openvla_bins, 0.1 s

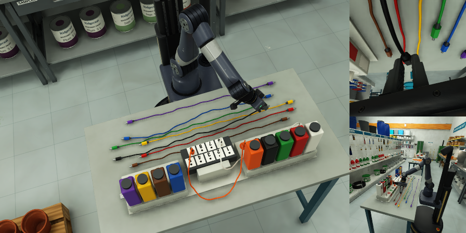R 404 -47 1610, 64 28 72, -44 -63 64, 15. Base. Camera 1443, -10 -54 -83

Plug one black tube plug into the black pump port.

125 127 121 111 116 124 0 128 128 128
